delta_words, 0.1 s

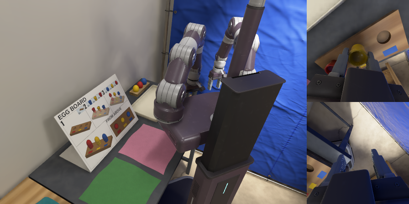R 455 794 1283, 0 100 -1, 91 1 41, 62. L 266 791 1118, 1 100 1, 94 -1 34, 43. Base. Camera 864, 3 59 81, 100 -5 0

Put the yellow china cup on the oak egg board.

R right 0 L right 1 down 3 near 4 close 8 B500500500
